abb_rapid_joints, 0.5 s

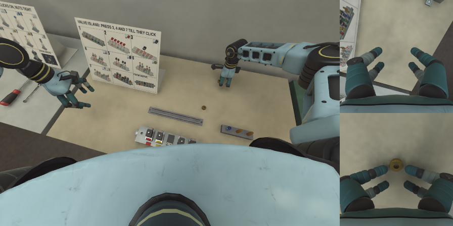R joints 88 45 -120 68 -86 67 -134, 530 -377 1, -6 -15 -99, 93 -38 0, 29, tips 19 -22 109, 19 22 109, -19 22 109, -19 -23 109. L joints 101 87 -102 119 101 -82 31, 388 321 166, 0 -22 -98, -100 2 0, 58, tips 19 37 131, 19 -37 131, -19 -36 131, -19 37 131. Torso joints 716. Base. Camera 112 -5 572, 39 -4 -92, -9 -100 0
T_ROB_R: MoveAbsJ [88.1,45.2,-119.6,68.1,-86.0,67.2,-134.4], vmax, fine, tool0;
T_ROB_R: g_MoveTo 28.6;
T_ROB_R: Set_thumb [18.6,-22.4,109.0];
T_ROB_R: Set_index [18.6,22.4,109.2];
T_ROB_R: Set_middle [-18.6,22.5,109.1];
T_ROB_R: Set_ring [-18.6,-22.8,109.3];
T_ROB_L: MoveAbsJ [101.4,86.7,-102.1,119.4,100.7,-82.3,30.6], vmax, fine, tool0;
T_ROB_L: g_MoveTo 57.7;
T_ROB_L: Set_thumb [18.6,37.1,131.2];
T_ROB_L: Set_index [18.6,-36.8,131.3];
T_ROB_L: Set_middle [-18.6,-36.3,130.8];
T_ROB_L: Set_ring [-18.6,36.8,131.0];
Set_torso [715.9];
Set_base [0.0,0.0,0.0];

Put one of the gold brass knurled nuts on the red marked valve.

T_ROB_R: g_MoveTo 9.7;
T_ROB_R: Set_thumb [18.6,-12.2,109.0];
T_ROB_R: Set_index [18.6,12.7,109.1];
T_ROB_R: Set_middle [-18.6,12.7,109.1];
T_ROB_R: Set_ring [-18.6,-13.0,109.3];
T_ROB_L: MoveAbsJ [101.4,86.6,-102.1,119.3,100.7,-82.3,30.6], vmax, fine, tool0;
T_ROB_L: g_MoveTo 58.1;
T_ROB_L: Set_thumb [18.6,36.7,131.1];
T_ROB_L: Set_index [18.6,-36.6,131.3];
T_ROB_L: Set_middle [-18.6,-36.2,130.7];
T_ROB_L: Set_ring [-18.6,37.1,131.1];
Set_base [-0.1,0.2,0.0];
